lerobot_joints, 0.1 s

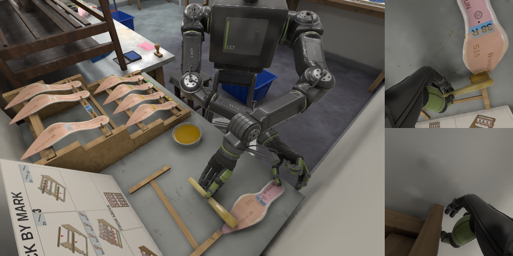R joints 62 -6 -92 66 -22 -36 20, 592 214 816, 95 2 -33, 3 99 13, 40, tips 14 19 124, 24 74 125, 6 74 125, -10 40 66, -22 39 59. L joints 79 6 -83 53 -110 56 29, 701 -26 848, 85 -39 -36, 38 -1 92, 3, tips 13 -40 122, 19 -56 125, 4 -61 125, -12 -63 120, -27 -65 108. Torso joints 330. Base. Camera 924 -16 1387, -65 -16 -75, -23 97 -1
{"right_j1.pos": 62.0, "right_j2.pos": -5.7, "right_j3.pos": -91.8, "right_j4.pos": 66.4, "right_j5.pos": -22.1, "right_j6.pos": -35.9, "right_j7.pos": 20.1, "right_grip.pos": 42, "right_thumb_x.pos": 13.6, "right_thumb_y.pos": 19.5, "right_thumb_z.pos": 124.2, "right_index_x.pos": 23.7, "right_index_y.pos": 74.3, "right_index_z.pos": 125.4, "right_middle_x.pos": 6.2, "right_middle_y.pos": 74.5, "right_middle_z.pos": 125.1, "right_ring_x.pos": -9.9, "right_ring_y.pos": 40.2, "right_ring_z.pos": 65.7, "right_little_x.pos": -21.6, "right_little_y.pos": 39.0, "right_little_z.pos": 59.3, "left_j1.pos": 79.3, "left_j2.pos": 6.1, "left_j3.pos": -82.9, "left_j4.pos": 52.8, "left_j5.pos": -109.7, "left_j6.pos": 56.1, "left_j7.pos": 29.1, "left_grip.pos": 4, "left_thumb_x.pos": 13.3, "left_thumb_y.pos": -40.0, "left_thumb_z.pos": 122.4, "left_index_x.pos": 19.4, "left_index_y.pos": -56.2, "left_index_z.pos": 125.3, "left_middle_x.pos": 4.5, "left_middle_y.pos": -60.6, "left_middle_z.pos": 125.2, "left_ring_x.pos": -12.3, "left_ring_y.pos": -62.7, "left_ring_z.pos": 120.3, "left_little_x.pos": -26.5, "left_little_y.pos": -64.6, "left_little_z.pos": 108.5, "t1.pos": 329.7, "forward.pos": 0.0, "left.pos": 0.0, "turn_left.pos": 0.0}

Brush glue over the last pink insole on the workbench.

{"right_j1.pos": 61.4, "right_j2.pos": -5.6, "right_j3.pos": -91.7, "right_j4.pos": 66.0, "right_j5.pos": -22.6, "right_j6.pos": -35.4, "right_j7.pos": 20.9, "right_grip.pos": 45, "right_thumb_x.pos": 26.7, "right_thumb_y.pos": 16.7, "right_thumb_z.pos": 124.1, "right_index_x.pos": 23.8, "right_index_y.pos": 74.4, "right_index_z.pos": 125.4, "right_middle_x.pos": 6.2, "right_middle_y.pos": 74.6, "right_middle_z.pos": 125.1, "right_ring_x.pos": -9.9, "right_ring_y.pos": 40.2, "right_ring_z.pos": 65.6, "right_little_x.pos": -21.4, "right_little_y.pos": 39.0, "right_little_z.pos": 59.2, "left_j1.pos": 79.2, "left_j2.pos": 5.9, "left_j3.pos": -83.1, "left_j4.pos": 53.5, "left_j5.pos": -110.0, "left_j6.pos": 56.2, "left_j7.pos": 30.3, "left_grip.pos": 0, "left_thumb_x.pos": 17.9, "left_thumb_y.pos": -58.9, "left_thumb_z.pos": 114.4, "left_index_x.pos": 19.5, "left_index_y.pos": -42.8, "left_index_z.pos": 119.9, "left_middle_x.pos": 4.5, "left_middle_y.pos": -59.1, "left_middle_z.pos": 124.6, "left_ring_x.pos": -12.0, "left_ring_y.pos": -57.2, "left_ring_z.pos": 118.4, "left_little_x.pos": -26.9, "left_little_y.pos": -64.9, "left_little_z.pos": 108.6, "t1.pos": 329.5, "forward.pos": 0.0, "left.pos": 0.0, "turn_left.pos": 0.0}
